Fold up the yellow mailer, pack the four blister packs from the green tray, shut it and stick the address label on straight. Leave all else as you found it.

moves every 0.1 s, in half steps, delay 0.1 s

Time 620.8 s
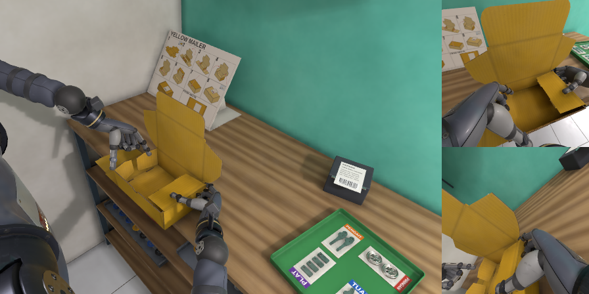C538 R490652401429512569570512570066t522490623i516597626m506544575r490541567l478539559e500649271 L446640418528586457432486428072t515513623i515395624m506456574r490460566l479461560e337581434

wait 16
Rt485503500
hold
hold
hold
hold
Rt484504499
hold
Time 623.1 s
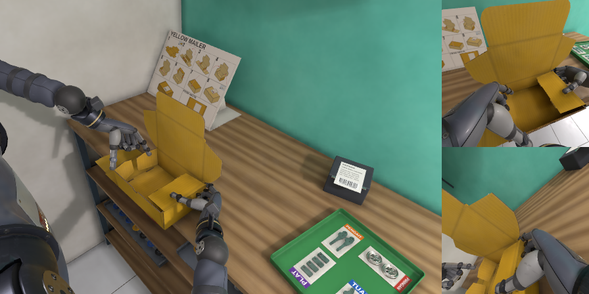C538 R490652401429512569570512570065t523490623i516597626m506544575r490541567l478539559e500649271 L446640418528586457432486428072t515513623i515395624m506456574r490460566l479461560e337581434

Ri499494501
Rt486504500
hold
L501498504496500505500
Rt485504500i500496501 L500492510486502515500
Rt485503500 L497488514479506522500
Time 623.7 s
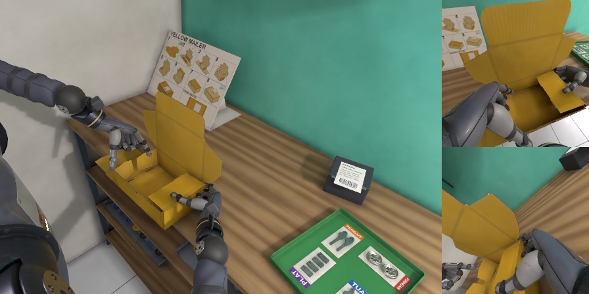C538 R490652401429512569570512570064t522491623i515596626m506544575r490541567l478539559e500649271 L446640418527586456432485428072t515513623i515395624m506456574r490460566l479461560e338581434

L497486514477508523500
Rt484503499 L499486513475508524500
L499486513475508524500
L498488511480506521500
Rt485504500
